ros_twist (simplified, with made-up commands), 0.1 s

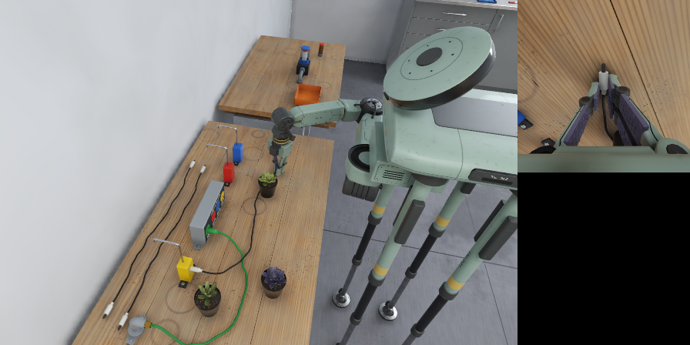R 530 -189 19, 0 0 -100, -87 50 0, 12. Base. Camera 395 866 975, 15 -72 -68, -97 -22 2

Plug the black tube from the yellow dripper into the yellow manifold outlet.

twist: {linear: {x: 0.023, y: 0.001, z: 0.059}, angular: {x: 0.00, y: 0.00, z: 0.09}}
gripper: {position: 0.000}
cmd_vel: {linear: {x: 0.000, y: 0.000}, angular: {z: 0.00}}
